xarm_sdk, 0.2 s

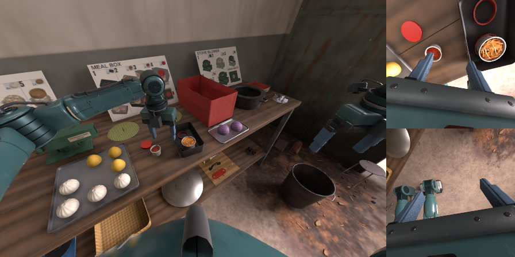R 355 -385 175, 0 0 -100, 0 -100 0, 110. L 477 124 92, 0 -1 -100, -11 -99 1, 66. Base. Head 1 40. Camera 114 2 439, 76 2 -65, 2 -100 0
right.set_servo_cartesian([355.5, -385.2, 174.8, -179.9, 0.0, 0.0])
right.set_gripper_position(850)
left.set_servo_cartesian([477.0, 123.5, 91.8, 179.2, -0.2, -6.1])
left.set_gripper_position(513)
base.move(0.0, 0.0, 0.0)
head.move(1.2, 40.2)

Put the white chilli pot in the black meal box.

right.set_servo_cartesian([355.5, -385.3, 174.8, -180.0, 0.0, 0.0])
left.set_servo_cartesian([470.4, 155.4, 91.8, 179.3, 0.1, -6.2])
base.move(-0.1, 0.1, 0.0)
head.move(1.3, 40.2)
